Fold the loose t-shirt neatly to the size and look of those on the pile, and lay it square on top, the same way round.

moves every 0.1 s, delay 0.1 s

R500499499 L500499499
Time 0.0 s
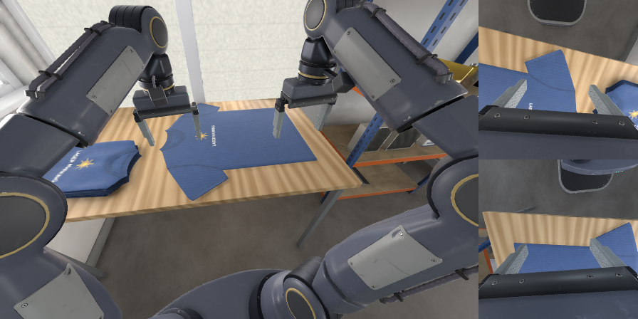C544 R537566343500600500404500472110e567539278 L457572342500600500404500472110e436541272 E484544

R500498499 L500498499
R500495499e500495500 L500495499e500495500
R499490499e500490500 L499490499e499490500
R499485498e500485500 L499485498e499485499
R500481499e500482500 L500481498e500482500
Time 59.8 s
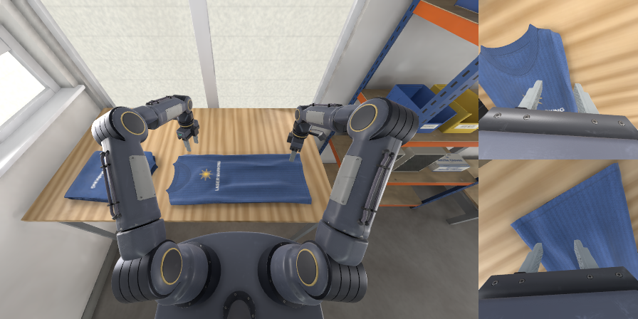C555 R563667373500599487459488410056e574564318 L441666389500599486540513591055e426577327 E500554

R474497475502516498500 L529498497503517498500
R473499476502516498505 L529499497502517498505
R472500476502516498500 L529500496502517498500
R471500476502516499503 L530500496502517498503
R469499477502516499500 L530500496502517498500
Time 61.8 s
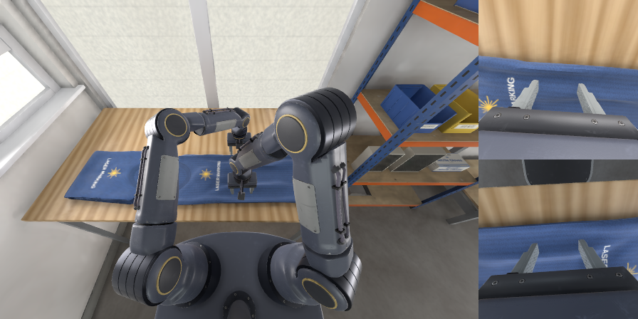C554 R501675329500600500400500498071e527547300 L500676385500600500600500501068e451582333 E500554

R498517498500501500500 L500514499
R499515499 L499512499
R500512499 L500509499
R501508499 L500506499
R500504499
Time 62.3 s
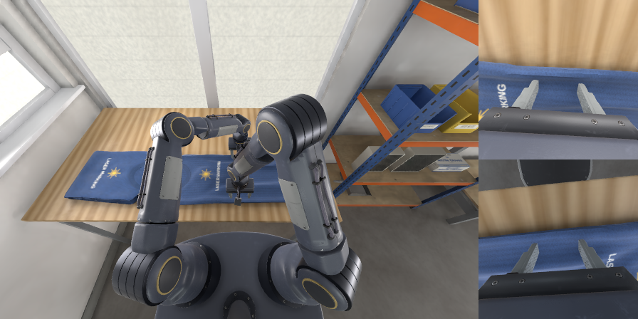C555 R500683329500600500400500500071e521553304 L500683385500600500600500500068e453587335 E500554

L500500499
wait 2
R501500500 L500500499
R501503500 L500505500
R501507501500500501500 L500509501
R500509501 L500511500
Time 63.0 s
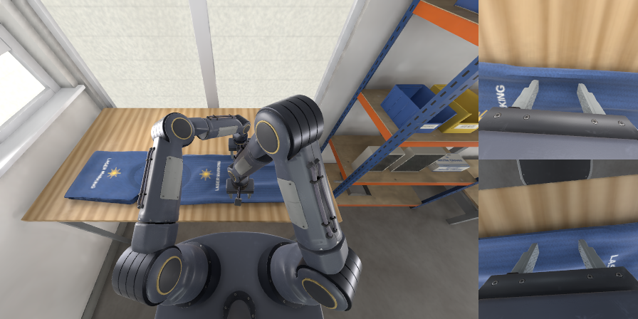C554 R500685329500600500400500500071e520554305 L500685385500600500600500500068e453588335 E500554

R500510500 L500511499
R500509499 L500510499
R500507499 L500508499
R500506499 L500507499
R500506499
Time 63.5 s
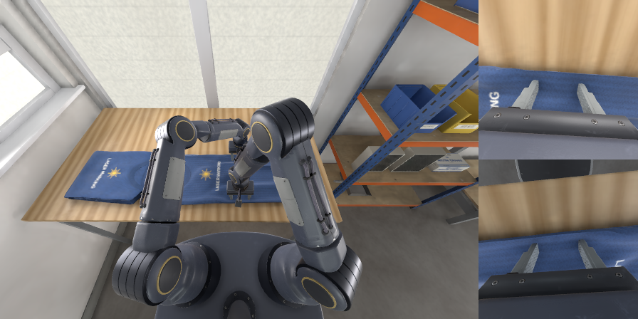C554 R500690330499600500400499500071e518558309 L500690385500600500600500500068e454591336 E500554

R500505499500500500497 L500505498
R500504499500500500509
R500503499 L500504499
R500502499500500500504 L500503498499500500496
hold
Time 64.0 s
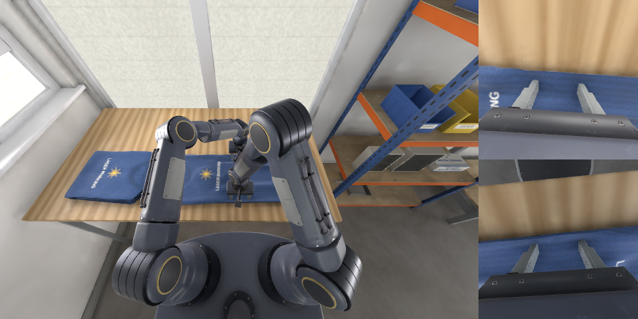C554 R500690330500600500400500500068e518558309 L500690386500600500600500500068e454591337 E500554

L500503498500500500500
R501502499
hold
L500502498
R501502499499500500504 L500503498500500500494
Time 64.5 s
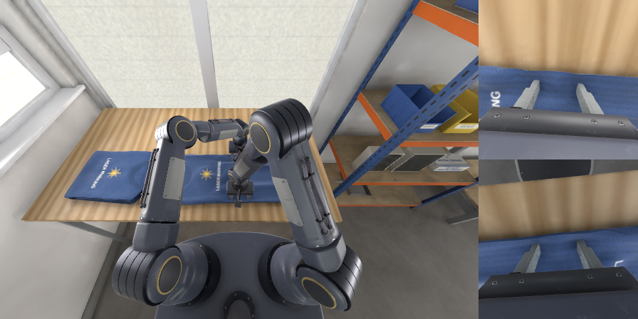C554 R500690330500600500400500500065e518558309 L500690386500600500600500500065e454591336 E500554

hold
R500502499500500500505 L500503498499500500495
hold
R501503499500500500504 L500503498500500500494
hold
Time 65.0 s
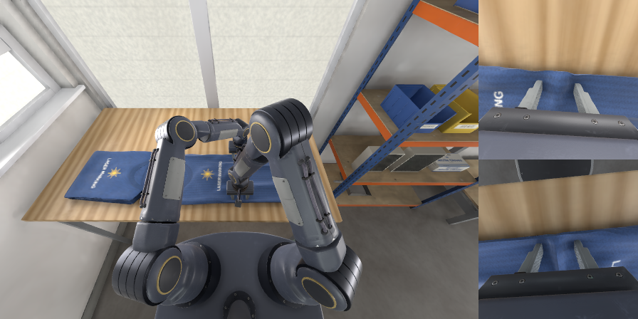C554 R500690330500600500400500500055e518558309 L500690386500600500600500501055e454591336 E500554

R501502499500500500504 L500503498500500500494
hold
R500502499500500500505 L500503499499500500495
hold
R500503499500500500504 L500504498500500500494
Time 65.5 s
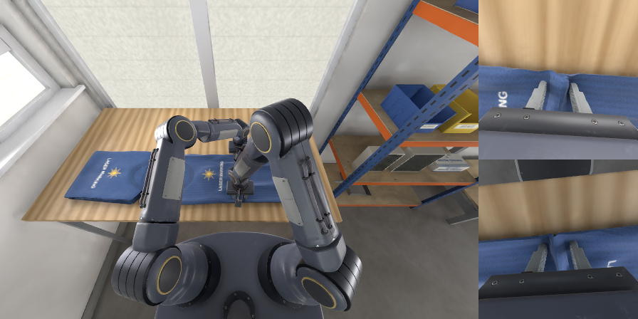C554 R500690330500600500400500500041e518558309 L500690386500600500600500501040e454591336 E500554

hold
R501502499500500500504 L499503498499501500494
hold
R501503499500500500504 L500503498500500500494
hold
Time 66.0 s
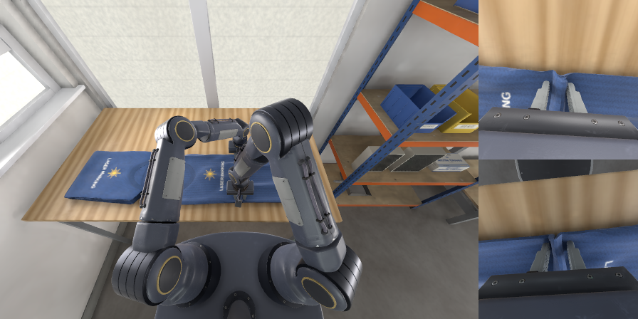C554 R500690330500600500400500500030e518558309 L500690386501600500600499500030e453591336 E500554

R501502499500500500504 L500504498500500500494
hold
R500502498500500500504 L500503498499500500494
hold
R501503499500500500504 L500504498499500501494
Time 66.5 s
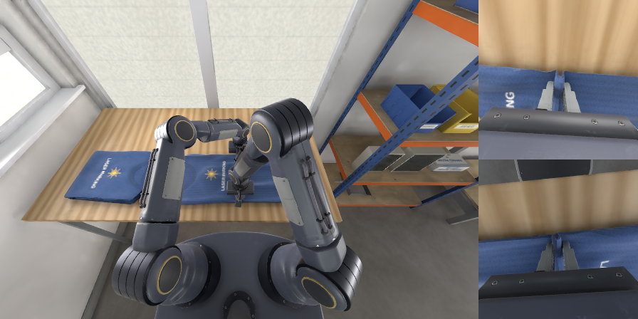C554 R500690330499600500400499500015e518558309 L500690386501600501600499500016e453591336 E500554

hold
R501502499499500499490 L500503498500500500494
R501502499499500499494 L500503498500500500494
R500503499500500500500 L499504498
hold
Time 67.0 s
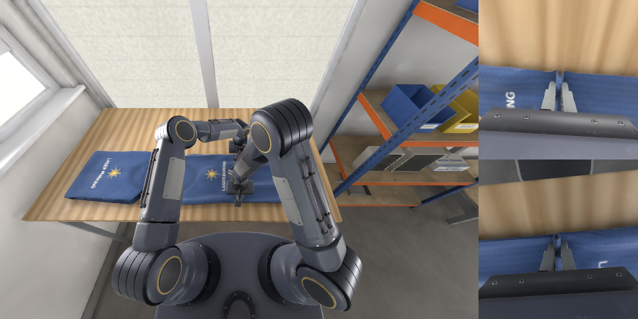C554 R500690330500600500400500500009e518558309 L500690386500600501600500500009e454591336 E500554

L499503498
hold
R500502498
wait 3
R500500499 L499502498
R500498499500500499500 L499500498499500500500
R500495498 L499496498
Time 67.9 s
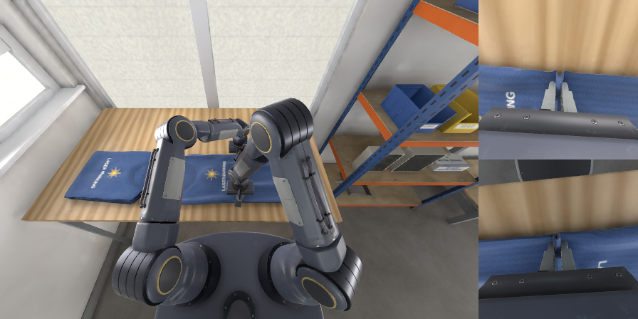C554 R500689330500600500400500500009e518558309 L500689385500600500600500500008e454591336 E500554

R500492498 L500492498
R501488498 L500488499
R501485499 L500485499
R500484499 L500484499
R500484498 L500483499
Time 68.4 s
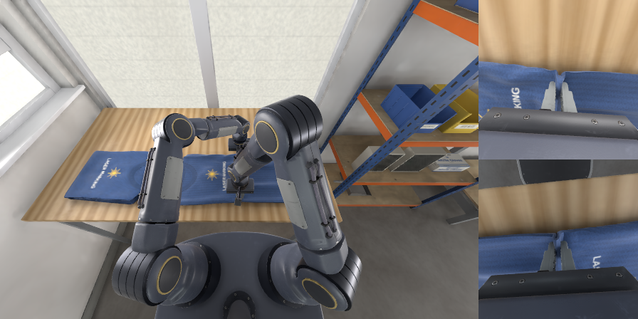C555 R500684329500600500400500500009e520554305 L500684385500600500600500500008e453588335 E500554

R500485498 L500484499
R500485499 L500485500
R500487499 L500487499
R500489499 L500489499
R500492499 L500492499
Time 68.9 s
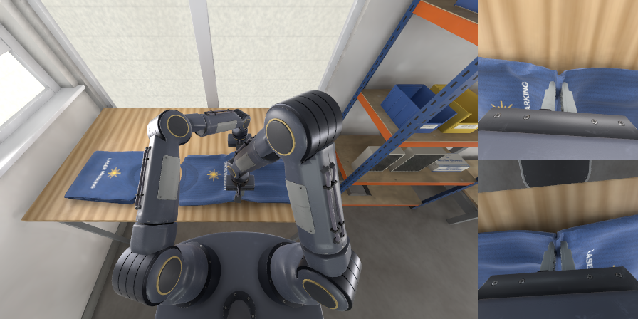C554 R500676329500600500400500500009e524549301 L500677385500600500600500500008e452584334 E500554

R500495499 L501495499
R500497499 L501497500
hold
L500499499
R500500499
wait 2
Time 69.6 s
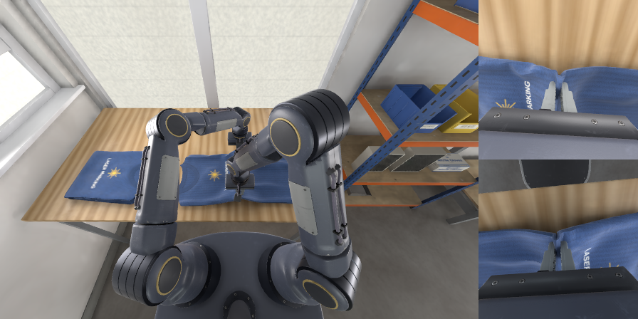C554 R500675329500600500400500500009e525547299 L500675385500600500600500500008e452582333 E500554

hold
R500500499
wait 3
R501498499 L500497499
R501496499500500501500 L500495499501501501500
R500493499 L501492499
R500490499 L501490499500500500500
R500486499 L500486499
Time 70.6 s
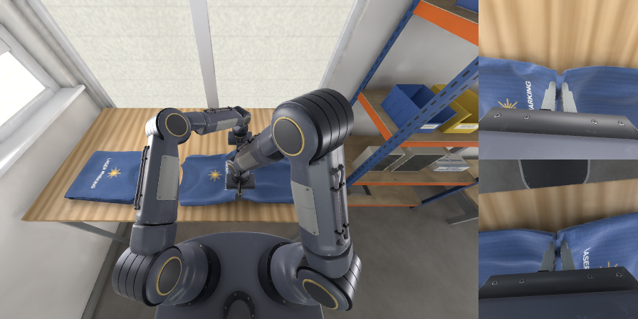C554 R500673329500600500400500500009e526547299 L500673385499600500600501500008e452581333 E500554

R500484499 L500484500
R500482499 L500482499
R501480498 L500479499
R501477498 L500476499
R500476499 L500476499
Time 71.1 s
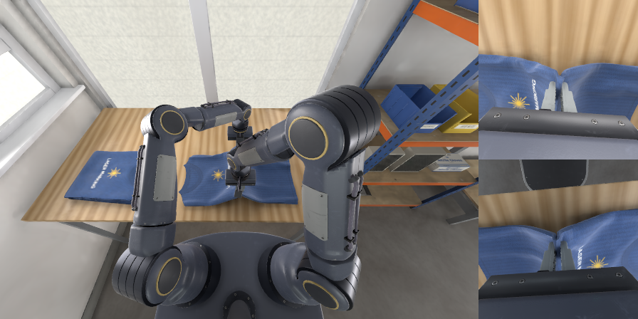C555 R500665329499600500400499500009e531542294 L500664385500600500600500500008e451577331 E500554

R500475499 L500475500
R500475499 L500475500
R500475499 L500474499
R500475499 L501475499
R501475499 L501475499
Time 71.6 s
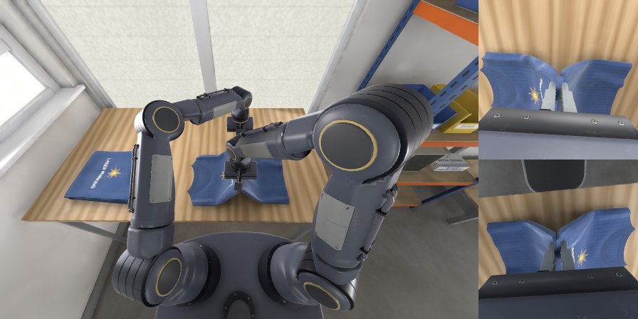C554 R500651329499600500400499500009e537538286 L500651386500600500600500500008e451572328 E500554

R501475499 L500475499
R500476499 L500475499
R499475499 L500475499
R500475499 L500474499
R500475499 L500475499
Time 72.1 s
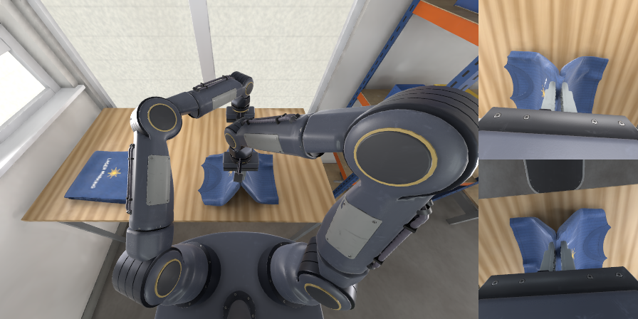C554 R500638329499600500400499500009e544535280 L500638386500600500600500500008e451568325 E500554

R500475498 L500475499
R500475498 L500475498
R500475498 L500474498
R500475499 L500475499
R500475499 L500475499
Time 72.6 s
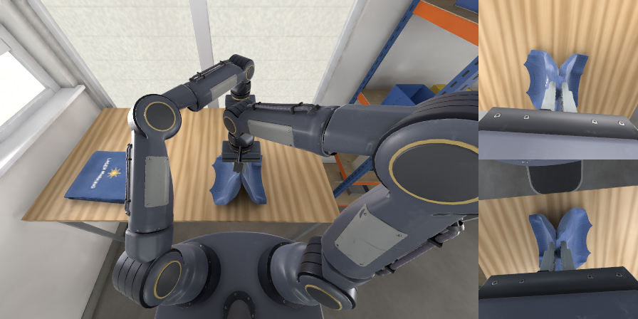C554 R500625328499600500400499500009e549533276 L500625385500600500600500500008e452565323 E500554

R500476498 L500475498
R500475498 L500475498
R500475498 L500475498
R500477499 L500477498
R500478499 L499478499
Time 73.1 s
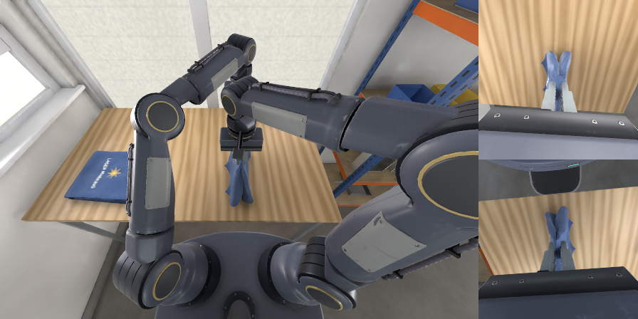C554 R500612328499600500400499500009e552533273 L500612385500600500600500500008e455563321 E500554

R499481498 L500481499
R499483498 L500483498
R500486499 L500486498
R500489499 L500489498
R500492498 L500492498
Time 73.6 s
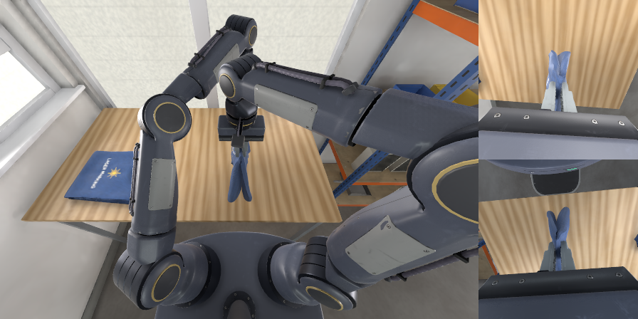C554 R500602328499600500400499500009e554533271 L500602385500600500600500500008e459563321 E500554

R500494498 L499494499
L499496499
hold
R500499499
hold
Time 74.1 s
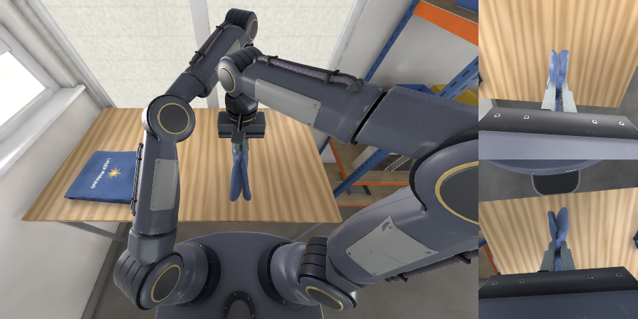C554 R500600328499600500400499500009e554533271 L500600385500600500600500500008e461563321 E500554

hold
hold
hold
hold
hold
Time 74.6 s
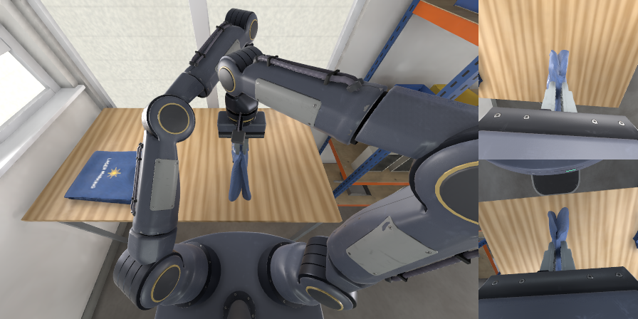C554 R500600328500600500400500500009e554533271 L500600385500600500600500500008e461563321 E500554

hold
L499499498500499500500
R501499499500499499500 L498499498500498500500
R502498499500497499500 L497499499501497500500
R504498499500496500500 L496498499501496500500
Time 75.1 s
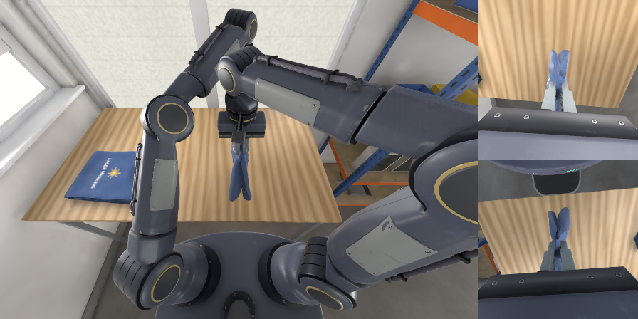C554 R501600328500600500400500499009e554533271 L500600385500600500600500502008e461563321 E500554

R505498498500495500500 L494498498500495500500
R506498498500494500500 L494499497500494500500
R506498499500493500500 L493498497500493500500
R507498499500492500500 L492497497500492500500
R509498500500491500500 L491497497500491500500
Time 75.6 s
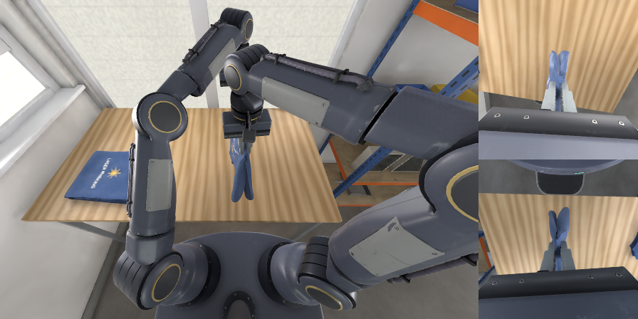C554 R504599328500600500401500487009e556533271 L496599384500600500599500513008e458561320 E500554

R509497500500490500500 L490498496500490500500
R510497500500489500500 L489497496500489500500
R511497501501488499500 L488496495500488500500
R512497503501487499500 L487496494500487500500
R512497503500486500500 L487497493500486500500
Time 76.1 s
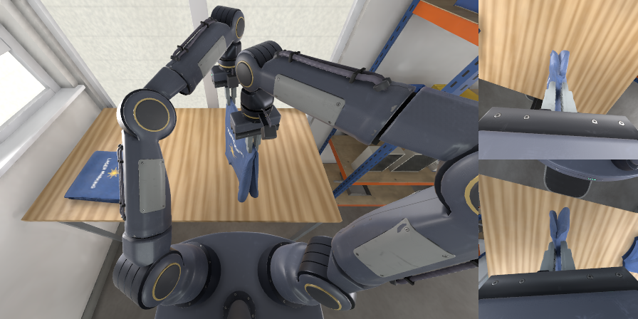C554 R509598329501600500405501468008e560533270 L491598383500600500595500532008e453558317 E500554

R513497504500486500500 L487497492500486500500
R512496504500486500500 L487497492500486500500
R512496505500486500500 L487496491500486500500
R511497506500486500500 L488496491500485500500
R511497508500486500500 L489497491500485500500
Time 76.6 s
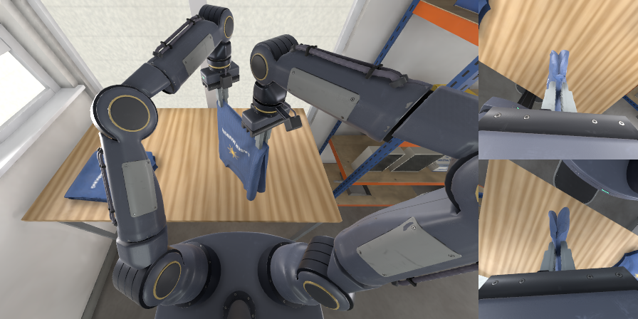C554 R516596332500600500417500444008e563533269 L484597379500600500583500556008e446553313 E500554

R511496508500485500500 L489497490500486500500
R510497508500486500500 L489497489500486500500
R510497508501486500500 L490496489500486500500
R510497509501486499500 L491496489500486500500
R509496510500486499500 L491496488500486500500
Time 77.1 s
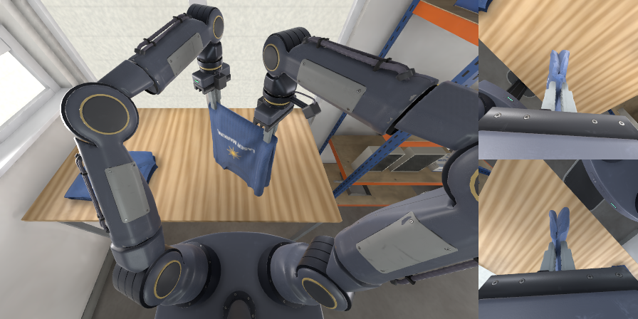C554 R522595337500600500435500424008e564534271 L478595374500600500565500576008e441549307 E500554

R508497511500486500500 L491497488500486500500
R507497511500485500500 L492497487500486500500
R506497511500486500500 L494497487500486500500
R506497511500486500500 L494496487500486500500
R506497512500486500500 L494496486500486500500
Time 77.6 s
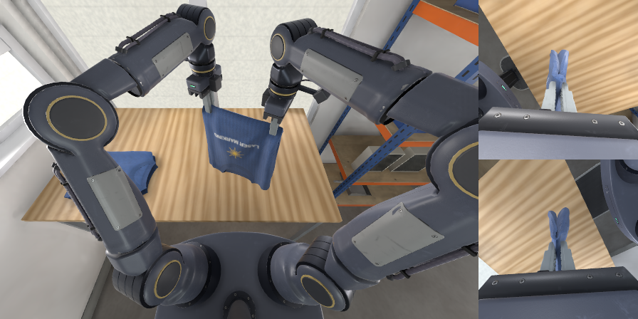C554 R526594344501600500457500410008e563534274 L474594368500600500543500590008e437545300 E500554

R505497512500486500500 L495497486500486500500
R504497513501486500500 L496497486500485500500
R503497513501486500500 L497497486500485500500
R502498513500486500500 L497497485500486500500
R502498513500485500500 L498498485500486500500
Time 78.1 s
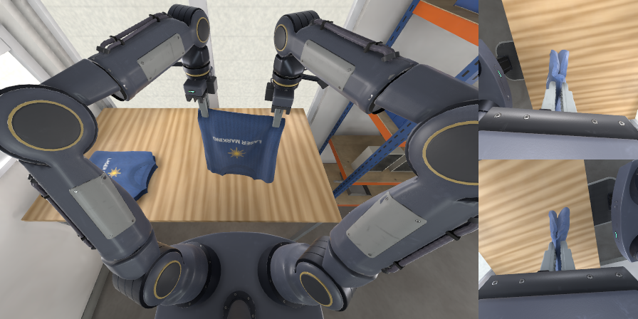C554 R528593351501600500482500402008e561535279 L472593361500600500517500598008e434541293 E500554

R502498513500485500500e492503511 L499498485500486500500
R501498513501486500500 L500498485500486500500
R499498513501486500500 L500497485500486500500
R499498513500486500500 L500498486500486500500
R499498514500486500500 L502498486500485500500
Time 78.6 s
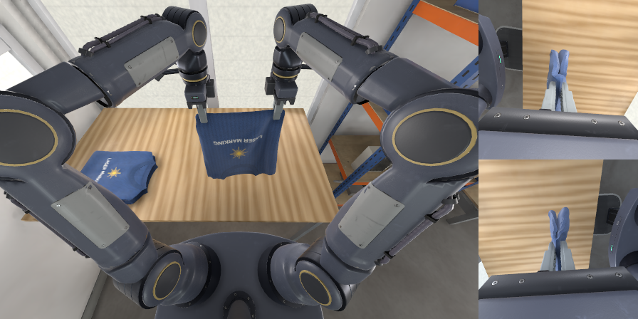C554 R528592359501600500509500400008e558537286 L471592354500600500491500600008e432539287 E500554

R498498514500486500500 L503498485500485500500
R497498513500486500500 L503498486500486500500
R496498513500486500500 L504498487500486500500
R495498513501485501500 L505498487500486500500
R495499513501485501500 L505498487500486500500
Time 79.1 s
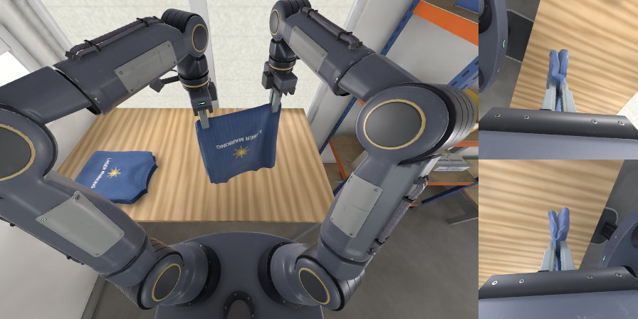C554 R527591367501600499535499406008e555540293 L473591347500600500465500594008e431537281 E500554

R495499512500486500500 L506498487500486500500
R494499511500488500500 L506499488500487500500
R494499510500489500500 L506499490500488500500
R495499509500489500500 L506499491500489500500
R495499507501490500500 L505499493500491500500
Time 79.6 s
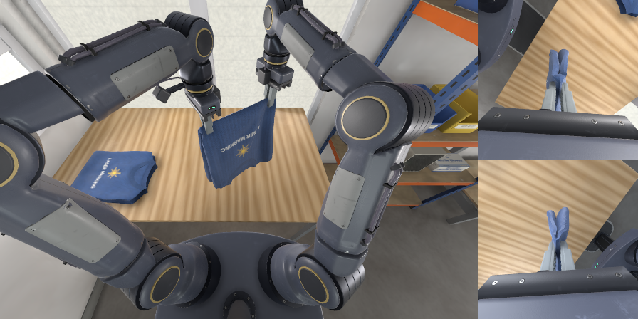C554 R524591373500600499556499417008e552544301 L476591341500600500444500583008e431536277 E500554

R495499506501491500500 L505499493500492500500
R495498505500493500500 L504499493500493500500
R496499504500494500500 L504499494500493500500
R497499503500495500500 L503499496500494500500
R498499503500495500500 L504499496500495500500
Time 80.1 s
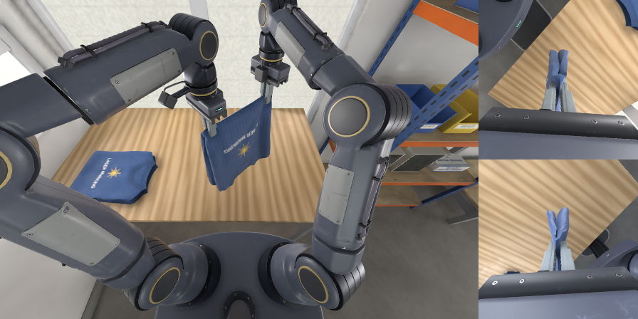C554 R521591377500600500567500426008e549547305 L479591339500600500433500574008e431535276 E500554

R498499502500496500500 L503499497500497500500
R498499501 L502499497500498500500
R499499499500499500500
hold
hold
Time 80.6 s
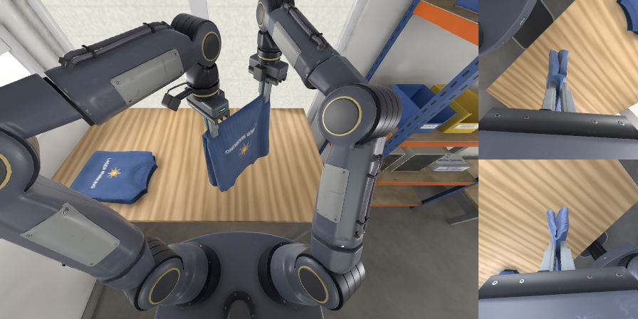C554 R520591378500600499570499429008e548548307 L480591338500600500430500571008e432535276 E500554

hold
hold
hold
hold
B500503500
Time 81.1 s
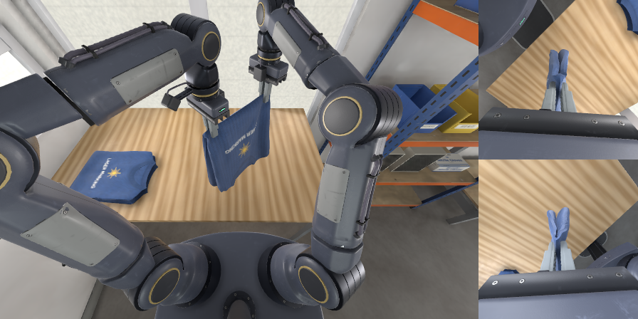C554 R520591378500600499570499429008e548548307 L480591338500600500430500571008e432535276 E500554

B500510500
R499499499 B500520500
B500530500
B501539500
B501546500
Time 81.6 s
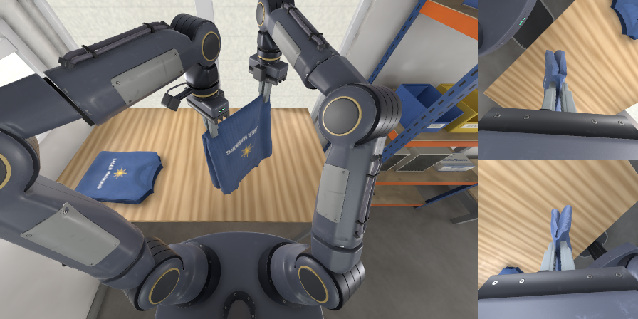C554 R520591378500600499570499429008e549548307 L479591338500600500430500571008e433535276 E500554

B501554500
B501559500
B501564500
B500567500
B500569500
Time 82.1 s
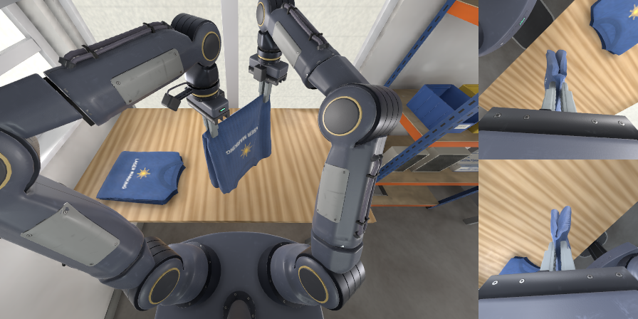C554 R520591378500600499570499429008e551548307 L480591338500600500430500571008e435535276 E500554

B501569500
B501569500
B501566500
B501563500
B501559500
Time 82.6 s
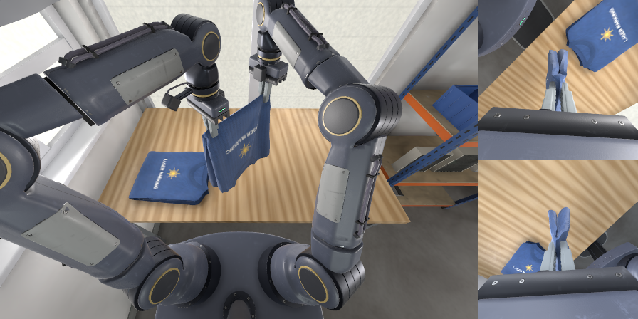C554 R520591378501600499570499429008e552548307 L480591338500600500430500571008e435535276 E500554

L502499499500499500500 B501554500
B500547500
B500538500
B500530500
B501520500
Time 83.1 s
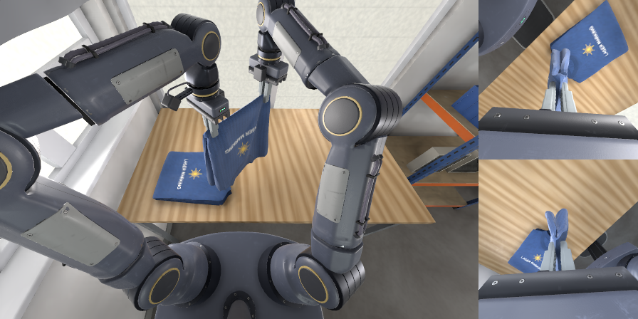C554 R520591378501600499570499429008e550548307 L480591338500600500429500571008e434535276 E500554

B500511500
hold
hold
hold
hold
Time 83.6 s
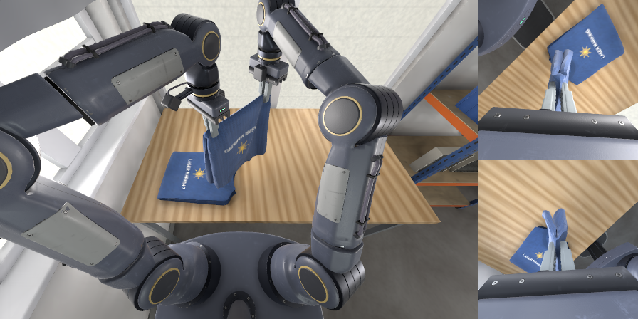C554 R520591378500600500570499429008e548548307 L480591338500600500429500571008e432535276 E500554

hold
hold
hold
hold
hold
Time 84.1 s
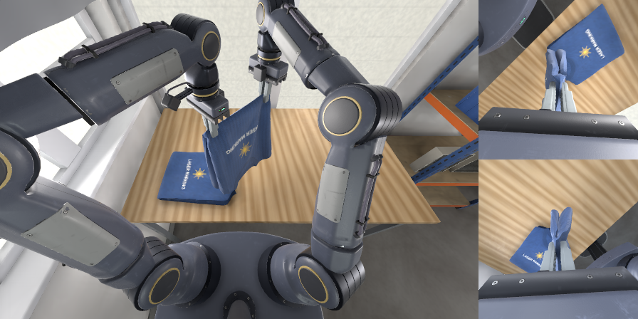C554 R520591378500600499570499429008e548548307 L480591338500600500429500571008e432535276 E500554

hold
R501499499 L501499499
R502499498 L502499499 B500500501
R504499498500501500500 L502499499500501500500 B500500503
R504499498 L503499499 B500500504
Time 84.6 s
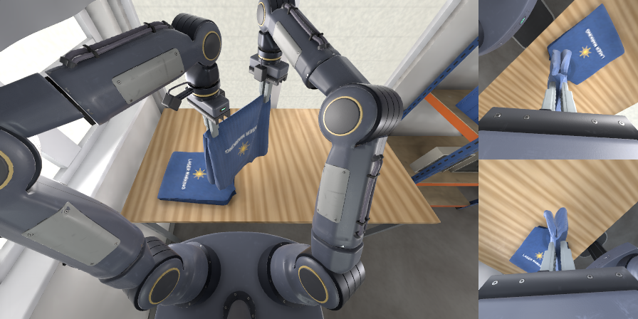C554 R520591378500600499570499429008e548548307 L480591338500600500429500571008e432535276 E500554

R505499498500501500500 L504500499 B500500505
R506499498 L505500499500501500500 B500500506
R508499497500501500500 L505499500 B500500508
R509499497500502500500 L505499500500502500500 B500500509
R509499497500502500500 L507499500500502500500 B500500510
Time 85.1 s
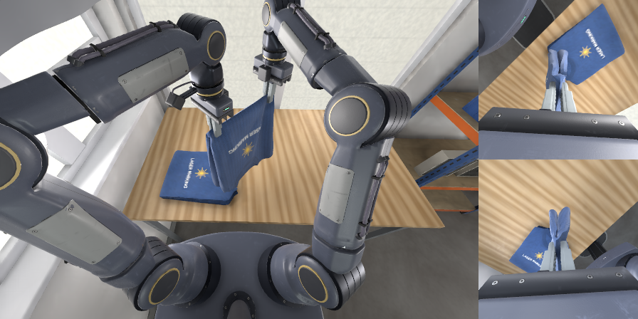C554 R524591377501600499569499427008e550547305 L482591338500600500431500572008e433535277 E500554

R510499497501502500500 L508499500500502500500 B500500511
R512499497501502500500 L508499500500502500500 B500500512
R513499496500502500500 L509499500501502500500 B500500513
R513499495500503500500 L510500500501503500500 B500500514
R514499495500503500500 L510500500500503500500 B500500515
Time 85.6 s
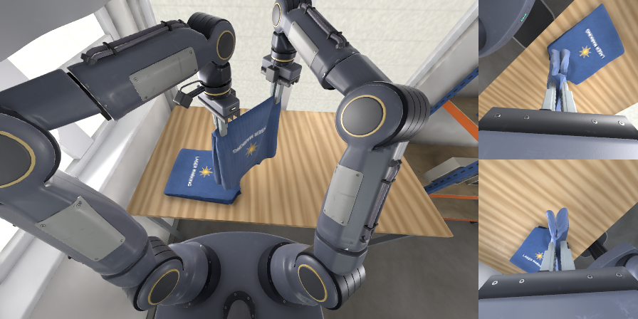C554 R530591376500600500565499424008e554546303 L487591339500600500434500575008e435536280 E500554

R515499495500503500500 L511499500500503500500 B500500516
R516499495500503500500 L512499500500503500500 B500500517
R517499494500504500500 L512499499500503500500 B500500518
R518499493500504500500 L513499499500504500500 B500500519
R518499493500504500500 L513499500500504500500 B500500519
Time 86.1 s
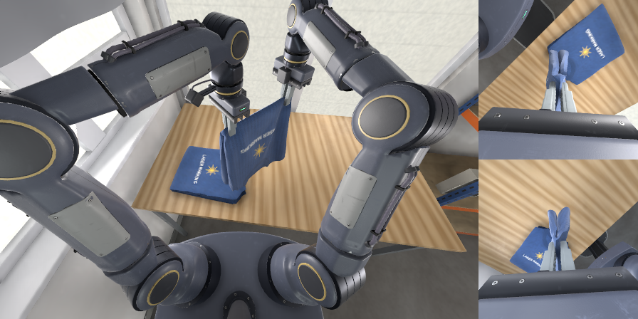C554 R538591374500600499560499420008e558544299 L493591339500600500439500579008e439536283 E500554

R519499493500504500500 L514500500500504500500 B500500520
R519499493500504500500 L514499499500504500500 B500500521
R519499491500504500500 L515499498500504500500 B500500522
R520499491500504500500 L515499498500504499500 B500500522
R520499491500504500500 L515500498500504499500 B500500523
